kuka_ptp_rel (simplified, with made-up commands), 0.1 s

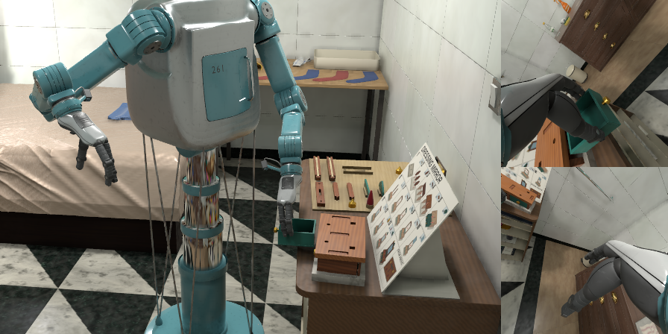R joints -44 32 72 123 77 -83 -22, 189 -540 333, -1 1 -100, 100 -1 -1, 96, tips 15 -12 123, 21 106 124, 4 106 125. L joints 26 8 -63 78 19 -46 -4, 390 -50 71, 14 7 -99, -48 88 0, 81, tips 16 1 125, 21 -94 126, 4 -95 125. Torso joints 492. Base. Camera 1206 -1256 832, -58 73 -38, 78 63 1

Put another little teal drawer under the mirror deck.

L: PTP_REL {A1 0.22, A2 -0.10, A3 -0.34, A4 -1.01, A5 -0.36, A6 1.03, A7 -0.62}
L: GRIP(66.4)
